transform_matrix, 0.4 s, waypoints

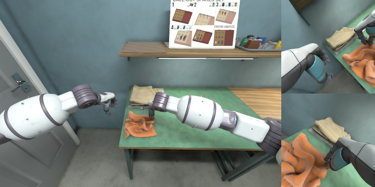R 731 -78 818, -4 0 -100, 100 5 -4, 0, tips 22 45 154, 29 66 156, 6 63 155. L 709 187 909, 10 -3 -99, -97 24 -11, 44, tips 21 -26 153, 30 -90 154, 6 -90 155. Base. Head 0 37. Camera 224 0 1403, 80 0 -60, 0 -100 0
right matrix: -0.050 0.998 -0.038 0.731 0.999 0.050 -0.004 -0.078 -0.002 -0.039 -0.999 0.818; gripper: 0.000; thumb: 0.022 0.045 0.154; index: 0.029 0.066 0.156; middle: 0.006 0.063 0.155
left matrix: -0.239 -0.966 0.103 0.709 -0.971 0.237 -0.028 0.187 0.003 -0.107 -0.994 0.909; gripper: 0.044; thumb: 0.021 -0.026 0.153; index: 0.030 -0.090 0.154; middle: 0.006 -0.090 0.155
base: 0.000 0.000 0.000
head: 0.000 0.648

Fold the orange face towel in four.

right matrix: -0.048 0.998 -0.032 0.731 0.999 0.047 -0.006 -0.108 -0.005 -0.032 -0.999 0.833; thumb: 0.024 0.070 0.145; index: 0.029 0.047 0.148; middle: 0.006 0.056 0.151
left matrix: -0.243 -0.964 0.104 0.710 -0.970 0.241 -0.026 0.186 0.000 -0.108 -0.994 0.909; thumb: 0.021 -0.025 0.154; index: 0.030 -0.089 0.154; middle: 0.006 -0.091 0.155
